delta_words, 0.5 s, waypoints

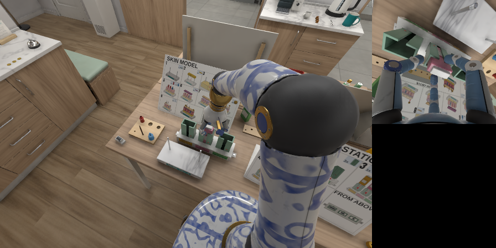R 106 586 392, -4 100 1, -90 -4 44, 49, tips 0 -32 146, 28 16 146, -28 17 146. Base. Camera 732, 0 81 58, 100 0 0

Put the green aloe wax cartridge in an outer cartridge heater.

R up 14 open 1t500499500i500500500m500500500 B500500500
